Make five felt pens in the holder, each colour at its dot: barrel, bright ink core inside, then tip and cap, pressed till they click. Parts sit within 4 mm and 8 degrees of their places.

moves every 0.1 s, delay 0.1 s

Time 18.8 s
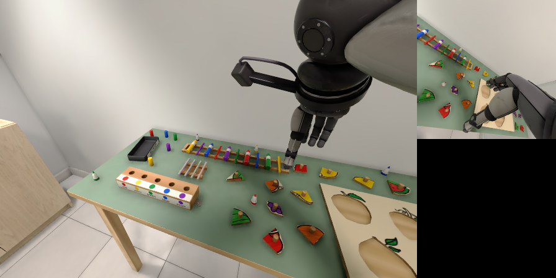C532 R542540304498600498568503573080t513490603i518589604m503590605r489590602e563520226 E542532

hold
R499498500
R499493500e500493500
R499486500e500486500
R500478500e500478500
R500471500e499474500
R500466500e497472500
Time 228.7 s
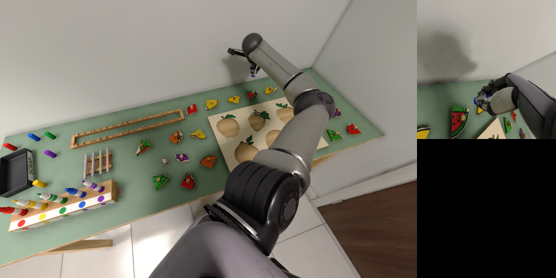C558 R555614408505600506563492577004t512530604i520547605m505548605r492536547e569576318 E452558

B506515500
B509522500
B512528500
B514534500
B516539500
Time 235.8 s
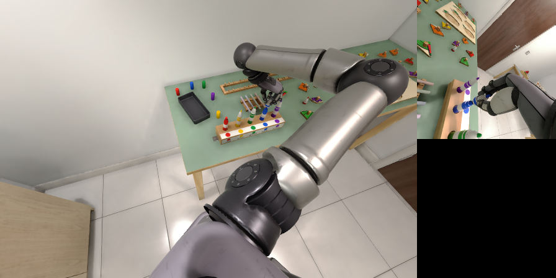C558 R560608357512599497596487474005t512530604i520546605m505548605r492537546e576549307 E452558

R500499499
hold
hold
R499501499503500500500
R499503499504500501500
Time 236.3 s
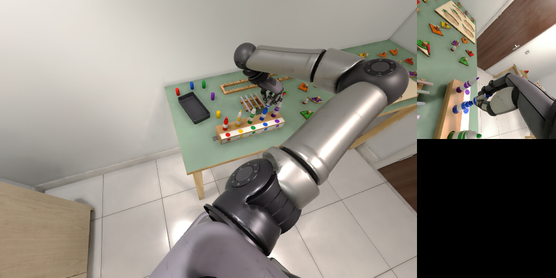C558 R560608357512599497596487474005t513530604i520546605m505548605r492537546e576548307 E452558

R500505499505500501500
R500506499
R500506500
R499507500t501514496m500494498
R499507500
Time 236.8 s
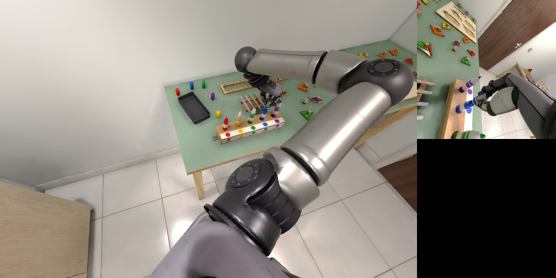C558 R560610357511599501596490473005t513530604i520546605m506548605r492537546e577548306 E452558

R499506499
R499506499
R499506499
hold
hold
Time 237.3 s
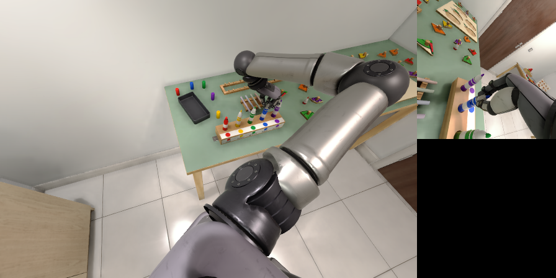C558 R560613357511599501596489473005t512529604i520546605m506548605r492537546e576549307 E452558

Rt504515495m499494497
hold
hold
R499504500
R499508500
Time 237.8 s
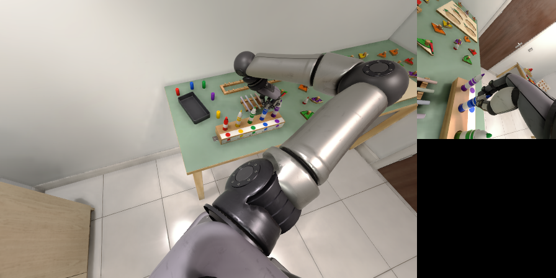C558 R560613357511599501596489473004t512530604i520546605m505548605r492537546e576549307 E452558

R499511500
R499513500
R498515500
R498516500
R498518500499500500500t502515494i499492497
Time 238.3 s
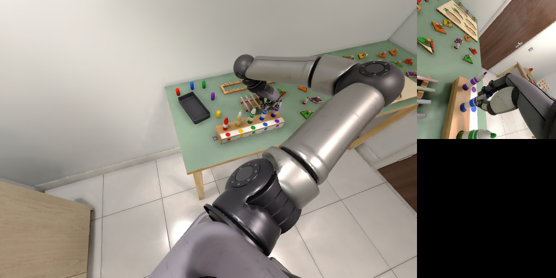C558 R560615358512599502596489473005t513529604i520546605m505548604r492537546e576550309 E452558

R498520500
R499520501
hold
R499520502
hold
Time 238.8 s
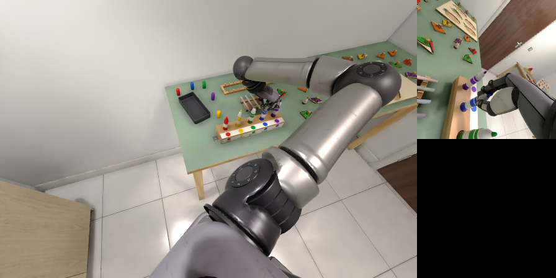C558 R560616358512599502595489473004t513530604i521546605m505548602r492537546e577551310 E452558

hold
hold
hold
hold
R499509501
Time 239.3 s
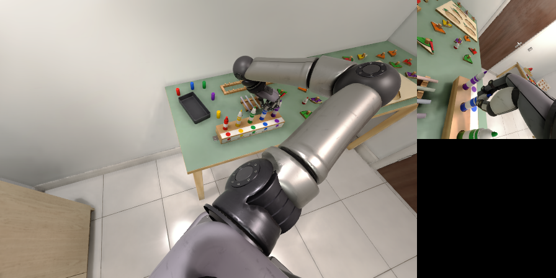C558 R560616358513599502595489473004t513530604i521545605m505549602r492537546e577551310 E452558

R499500501t501511497i498494498m500495500
R499498501t500504499i499498499m500498500
Rt500499500i500501500m500501500
Rt500498500i500502500m500502499
R499499499t500497500i500503500m500503500
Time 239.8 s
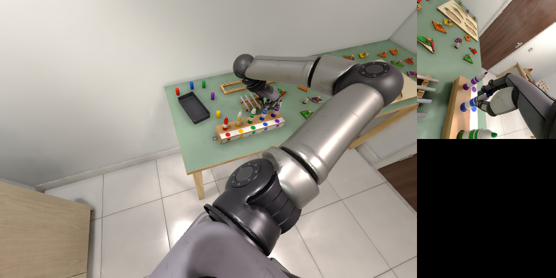C558 R560615357512599501596489473008t513528604i521548606m505550603r492537546e576550308 E452558

Rt500496500i500504500m500504500
Rt500493500i500510499m500508501r500499504
Rt500495501i499508500m500507502r500497505
Rm500503502r500498506
Rr500499505
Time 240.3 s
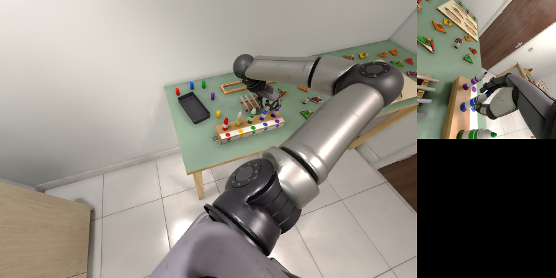C558 R560615357512599501596489473023t512521605i520557605m505558605r492534551e576550308 E452558

R499498500t500497500i500503500m500502501r500500504
R499488500i500503500
R502477501500499500500m500502500
R513465507500495501500
R527461513499489501500e505479481
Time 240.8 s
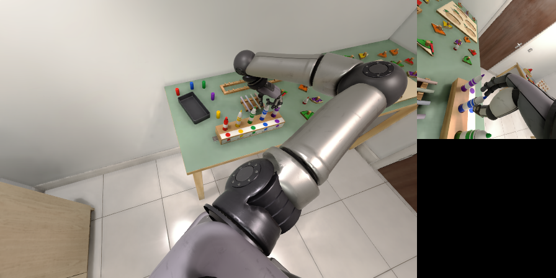C558 R561610357511599501596489474029t512518605i520560605m505560605r492534555e577549306 E452558

R542466522499484502500e506477477
R553475528499482502500
R560486531499481503500
R563495533499480503500
R564503533499480503500
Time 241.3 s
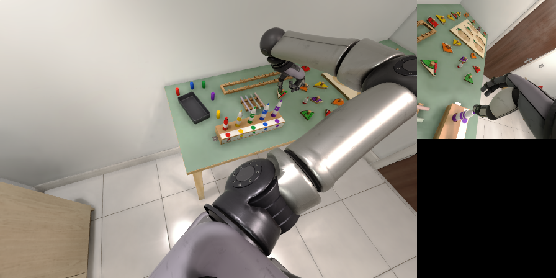C558 R581600368507600501600493498029t512518605i520560605m505560605r492534555e579542298 E452558

R564508533499480502500
R563514532499481502500
R561519532499481502500
R558527531499482502500
R554534529499482502500
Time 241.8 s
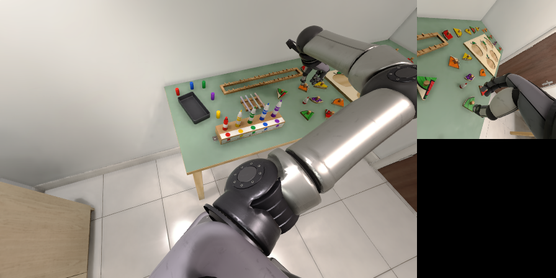C558 R606606381502600500597498524029t512518605i520560605m505560605r492534555e581548300 E452558

R546544524500484502500
R536550519500486501500
R523547513500490501500
R511538507
R504523503
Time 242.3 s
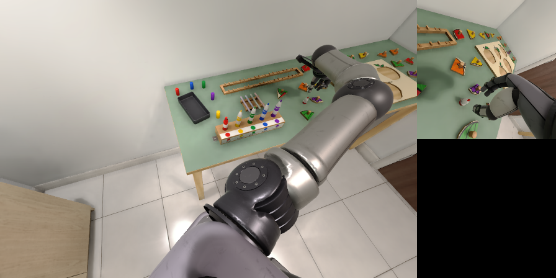C558 R621624388500600499591501541029t512518605i520560605m505560605r492534555e579560308 E452558

R500511501
R499503500501500499500
hold
hold
hold
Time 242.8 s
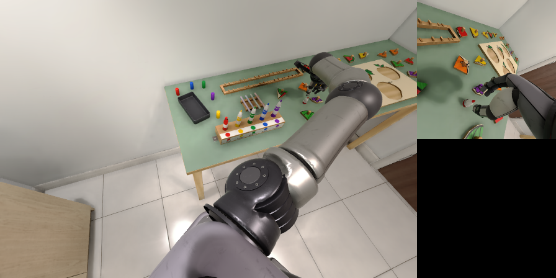C558 R621627389500600500591500542029t512518605i520560605m505560605r492534555e578562309 E452558

hold
hold
hold
R499500500
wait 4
R498508499
R498516499t500504500i500496500m500497500
